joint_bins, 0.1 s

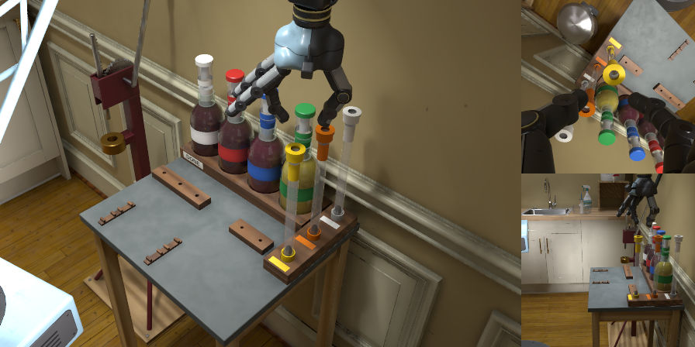R joints 49 26 36 102 -17 57 -116, 653 -223 401, 1 1 -100, -35 94 0, 50, tips 0 -38 176, 30 125 157, 0 36 178, -30 125 157. Torso joints 556. Camera -108 -548 935, 68 37 -63, 49 -87 1

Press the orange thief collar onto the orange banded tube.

131 122 129 136 131 125 126 84 128 128 128 128 128 128 128 128 128 128 128 128 128
